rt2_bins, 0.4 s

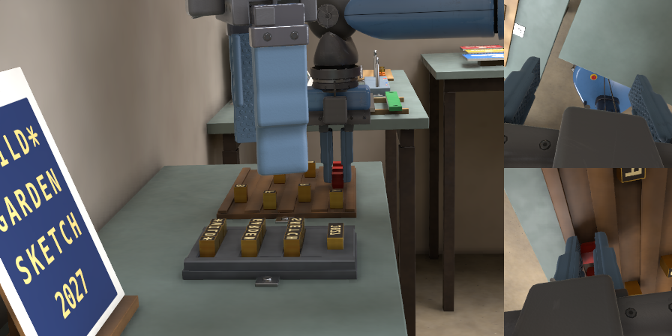R 354 -354 853, 0 0 -100, 97 -26 0, 16. L 550 265 1028, 0 0 -100, 0 -100 0, 94. Base. Camera 630 779 1125, -13 -97 -22, -99 14 -5

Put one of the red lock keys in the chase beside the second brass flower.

0 129 130 145 128 128 128 255 128 128 128 128 128 128 0 128 128 128
